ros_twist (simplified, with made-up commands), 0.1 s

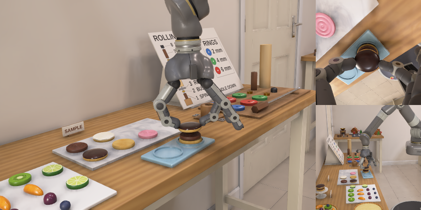R 513 218 53, -1 0 -100, -44 -90 0, 46, tips 0 -38 160, 30 105 170, 0 31 160, -30 108 170. Camera -96 658 292, 84 -48 -24, -51 -86 -6

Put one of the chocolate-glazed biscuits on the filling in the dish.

twist: {linear: {x: 0.004, y: 0.001, z: -0.037}, angular: {x: 0.00, y: 0.00, z: 0.00}}
gripper: {position: 0.030}
thumb: {thumb_x: 0.000, thumb_y: 0.000, thumb_z: 0.000}
index: {index_x: 0.000, index_y: 0.000, index_z: 0.000}
middle: {middle_x: 0.000, middle_y: 0.000, middle_z: 0.000}
ring: {ring_x: 0.000, ring_y: 0.000, ring_z: 0.000}
